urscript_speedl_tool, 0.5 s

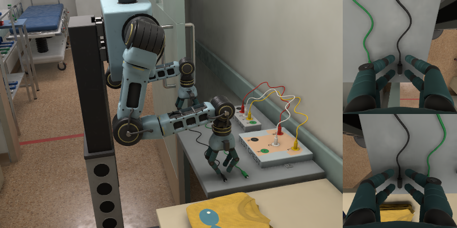R 139 712 1077, 0 100 0, 98 0 21, 20, tips 19 -19 131, 19 18 131, -19 18 131, -19 -18 131. L 41 712 1525, 0 100 0, -98 0 -21, 20, tips 19 18 131, 19 -18 131, -19 -18 131, -19 18 131. Base. Camera 750, -2 42 91, 100 5 0

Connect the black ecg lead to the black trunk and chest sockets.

speedl(in_tool([0.001, 0.001, 0.040, 0.00, 0.00, 0.00]), a=5) # right
rq_move(231) # right
set_thumb([0.000, 0.010, 0.000]) # right
set_index([0.000, -0.012, 0.000]) # right
set_middle([0.000, -0.010, 0.000]) # right
set_ring([0.000, 0.008, 0.000]) # right
speedl(in_tool([0.001, 0.001, 0.040, 0.00, 0.00, 0.00]), a=5) # left
rq_move(233) # left
set_thumb([0.000, -0.011, 0.000]) # left
set_index([0.000, 0.010, 0.000]) # left
set_middle([0.000, 0.010, 0.000]) # left
set_ring([0.000, -0.010, 0.000]) # left
set_base([0.000, 0.000, 0.000])
